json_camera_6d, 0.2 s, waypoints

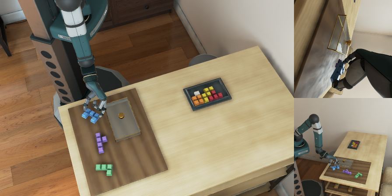R -245 63 1498, -37 91 16, 88 41 -26, 42, tips 15 8 124, 15 85 125, 7 43 68. Base. Camera 1372, -2 -51 -86
{"arm": {"position": [-0.245, 0.063, 1.498], "rotation": [0.305, -0.042, 0.951, 0.876, 0.405, -0.263], "gripper": 0.042, "thumb": [0.015, 0.008, 0.124], "index": [0.015, 0.085, 0.125], "middle": [0.007, 0.043, 0.068]}, "base": [0.000, 0.000, 0.000]}

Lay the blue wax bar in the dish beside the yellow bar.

{"arm": {"position": [-0.205, 0.054, 1.474], "rotation": [0.265, -0.069, 0.962, 0.911, 0.344, -0.227], "gripper": 0.027, "thumb": [0.015, 0.010, 0.124], "index": [0.015, 0.082, 0.125], "middle": [0.007, 0.043, 0.069]}, "base": [0.000, 0.000, 0.000]}
